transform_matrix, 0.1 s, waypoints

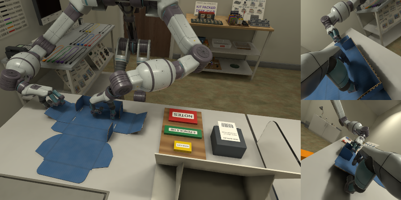R 663 -220 24, 3 44 -90, 6 90 44, 26, tips 24 26 133, 25 90 135, 9 54 93. L 672 30 22, 2 0 -100, 5 100 0, 51, tips 22 -8 153, 21 -105 154, 8 -54 91. Base. Camera 1353 363 681, -79 -11 -61, -16 99 3
right matrix: -0.998 0.056 0.026 0.663 0.061 0.896 0.440 -0.220 0.001 0.441 -0.897 0.024; gripper: 0.026; thumb: 0.024 0.026 0.133; index: 0.025 0.090 0.135; middle: 0.009 0.054 0.093
left matrix: -0.998 0.055 0.017 0.672 0.055 0.998 -0.005 0.030 -0.017 -0.004 -1.000 0.022; gripper: 0.051; thumb: 0.022 -0.008 0.153; index: 0.021 -0.105 0.154; middle: 0.008 -0.054 0.091
base: 0.000 0.000 0.000

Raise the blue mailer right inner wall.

right matrix: -0.998 0.052 0.031 0.670 0.061 0.839 0.541 -0.198 0.002 0.542 -0.840 0.054; gripper: 0.025; thumb: 0.024 0.027 0.133; index: 0.025 0.089 0.135; middle: 0.008 0.054 0.093
left matrix: -0.998 0.054 0.011 0.671 0.054 0.999 -0.006 0.032 -0.011 -0.005 -1.000 0.000; gripper: 0.049; thumb: 0.021 -0.011 0.153; index: 0.021 -0.104 0.155; middle: 0.008 -0.054 0.092
base: 0.000 0.000 0.001
